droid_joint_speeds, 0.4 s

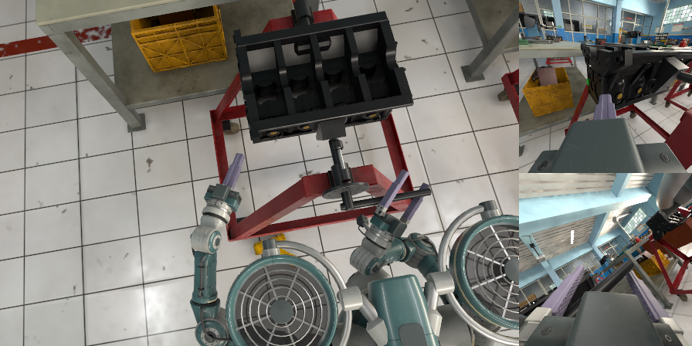R joints 54 -6 -61 114 -80 -111 74, 367 -118 727, 69 -64 33, -30 -68 -67, 80. L joints 84 73 -59 87 110 -38 -14, 513 293 701, 87 -46 -17, -45 -89 13, 0. Torso joints 24. Camera 160 241 1690, 30 1 -96, -16 -98 -6

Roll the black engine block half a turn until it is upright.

[0.02, 0.04, -0.02, -0.03, -0.02, 0.03, -0.13, 0.00, 0.00, 0.00, 0.00, 0.00, 0.00, 0.00, 0.00, 1.00, 0.000]
